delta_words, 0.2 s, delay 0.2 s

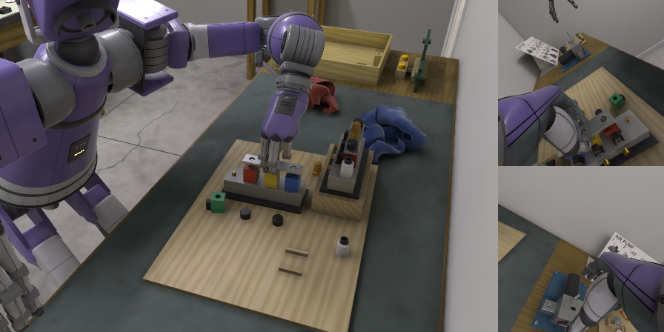R -253 355 296, 0 100 0, 84 0 -55, 96, tips 15 -12 123, 21 106 124, 4 106 125, -13 107 122. L 48 502 714, -2 100 1, 31 0 95, 21, tips 15 -27 124, 24 -64 126, 6 -64 125, -10 -43 56. Base. Camera 603, 0 58 81, 100 0 0

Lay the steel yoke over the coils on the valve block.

R right 0 L down 3 tipaway 0 close 15t502486497i499508498m500507497r500500500 B500500500
